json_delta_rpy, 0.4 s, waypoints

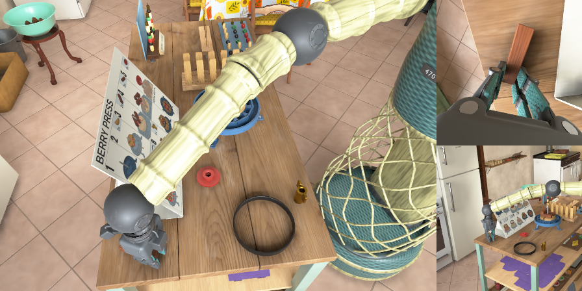R 989 127 25, 1 0 -100, -61 -80 -1, 23. Base. Camera 908 414 726, -19 -61 -77, -95 32 -1

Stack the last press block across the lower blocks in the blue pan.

{"arm": {"position": {"x": -13.9, "y": 0.3, "z": 69.2}, "rotation": {"roll": -0.1, "pitch": 0.2, "yaw": -1.2}, "grip": 0.13}}
